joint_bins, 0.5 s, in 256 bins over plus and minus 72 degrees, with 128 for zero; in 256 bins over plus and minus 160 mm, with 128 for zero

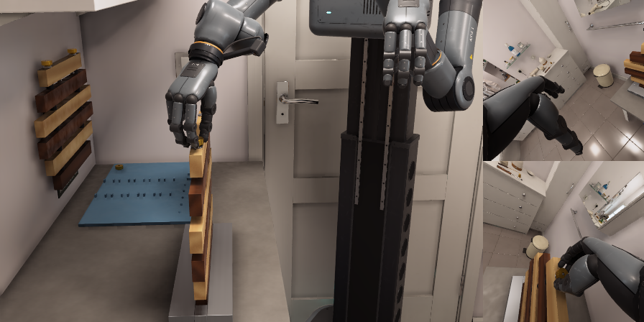R joints 49 26 -45 82 25 -73 48, 699 -75 353, 0 -1 -100, 100 5 0, 22, tips 17 27 124, 25 66 125, 6 65 125, -13 40 65. L joints 20 8 -12 128 -10 -115 30, 509 216 464, 0 0 -100, -94 -33 0, 96, tips 17 13 122, 29 -106 123, 6 -107 125, -18 -107 121. Torso joints 897. Camera 1424 490 627, -79 -51 -33, -54 84 -2

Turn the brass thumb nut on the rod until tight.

127 131 129 129 136 134 114 44 128 128 128 128 123 128 128 130 127 128 128 128 128 128 128 128 128 128 128 255 128 128 128 128 128 128 128 128 128 128 128 128 128
